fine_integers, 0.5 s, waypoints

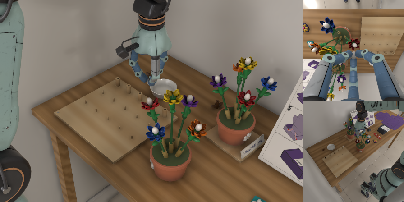R 397 6 1077, 1 1 -100, 51 86 2, 9, tips 0 -12 147, 12 6 147, -11 6 147. Base. Camera -164 -546 1658, 55 54 -64, 71 -71 2
39693,552,107731,8254,30296,240,869,0,-1151,14657,1156,635,14652,-1070,617,14682,0,0,0

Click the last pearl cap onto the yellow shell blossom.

41109,-6236,110731,8281,30294,93,0,0,-552,14384,521,285,14280,-319,179,14297,-49,-26,1
